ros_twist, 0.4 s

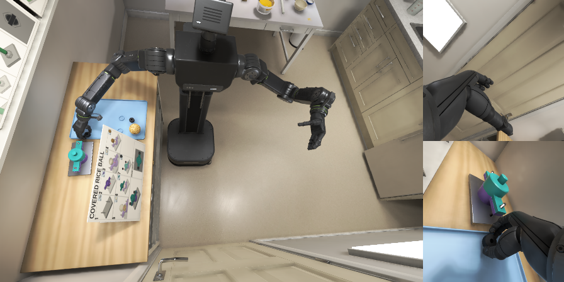R 239 -628 26, 0 0 -100, 82 -58 0, 27, tips 13 20 105, 20 64 106, 5 56 106, -8 34 55, -18 33 50. L 448 368 523, 48 -88 -2, -86 -47 20, 81, tips 13 10 103, 18 -89 104, 3 -89 105, -11 -90 102, -24 -88 86. Base. Camera 730 -113 1161, -37 16 -92, 5 99 15

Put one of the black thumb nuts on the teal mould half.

right_twist: {linear: {x: 0.001, y: 0.000, z: 0.037}, angular: {x: 0.00, y: 0.00, z: 0.00}}
right_gripper: {position: 0.006}
right_thumb: {thumb_x: 0.005, thumb_y: 0.044, thumb_z: -0.018}
right_index: {index_x: -0.003, index_y: -0.024, index_z: -0.007}
right_middle: {middle_x: -0.002, middle_y: -0.027, middle_z: -0.010}
right_ring: {ring_x: 0.000, ring_y: 0.000, ring_z: -0.010}
right_little: {little_x: 0.003, little_y: 0.000, little_z: -0.009}
left_twist: {linear: {x: 0.000, y: 0.000, z: 0.000}, angular: {x: 0.00, y: 0.00, z: 0.00}}
left_gripper: {position: 0.081}
left_thumb: {thumb_x: 0.000, thumb_y: 0.000, thumb_z: 0.000}
left_index: {index_x: 0.000, index_y: 0.000, index_z: 0.000}
left_middle: {middle_x: 0.000, middle_y: 0.000, middle_z: 0.000}
left_ring: {ring_x: 0.000, ring_y: 0.000, ring_z: 0.000}
left_little: {little_x: 0.000, little_y: 0.000, little_z: 0.000}
cmd_vel: {linear: {x: 0.000, y: 0.000}, angular: {z: 0.000}}
